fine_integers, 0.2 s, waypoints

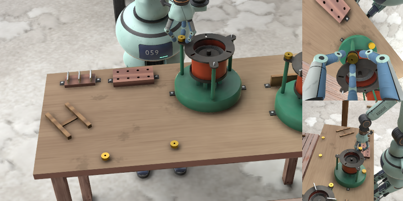R 276 88 231, 0 0 -100, -22 98 0, 39, tips 0 -28 147, 24 14 146, -24 14 146. Base. Camera 1838 -93 1289, -75 2 -66, 8 100 -5
27639,8805,23076,-3488,31204,-56,3945,0,-2825,14662,2367,1399,14640,-2380,1364,14649,0,0,0

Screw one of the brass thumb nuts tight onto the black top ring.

27640,8817,23086,-10669,29606,-107,3937,0,-2884,14649,2407,1398,14644,-2466,1430,14657,-2,-4,0
